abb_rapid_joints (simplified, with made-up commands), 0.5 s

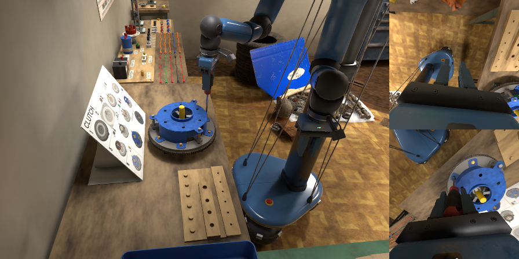R joints -40 28 81 0 -109 67, 475 113 240, 0 0 -100, 46 89 0, 33. L joints 61 -9 122 0 -112 -159, 223 472 202, 1 2 -100, 99 -14 1, 24. Torso joints 836. Base. Camera 625 1011 742, -9 -78 -63, -99 10 1
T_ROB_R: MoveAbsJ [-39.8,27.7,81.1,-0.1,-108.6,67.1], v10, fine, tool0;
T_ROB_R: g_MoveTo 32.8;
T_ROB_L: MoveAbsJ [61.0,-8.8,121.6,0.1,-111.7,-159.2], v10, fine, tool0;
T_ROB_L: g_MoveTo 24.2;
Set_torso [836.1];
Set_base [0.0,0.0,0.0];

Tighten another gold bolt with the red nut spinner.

T_ROB_R: MoveAbsJ [-39.9,28.3,82.5,-0.1,-110.8,67.1], v30, fine, tool0;
T_ROB_R: g_MoveTo 0.3;
